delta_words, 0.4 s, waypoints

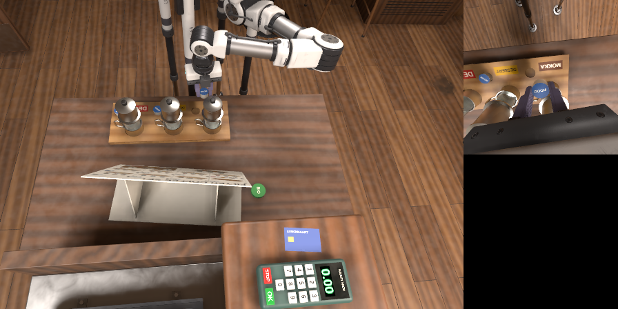R -34 840 657, 1 100 -1, 98 -1 20, 31. Base. Camera 973, 7 89 45, 100 -7 0

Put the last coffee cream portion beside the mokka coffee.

R left 30 down 66 near 4 tipleft 1 close 6 B500500500
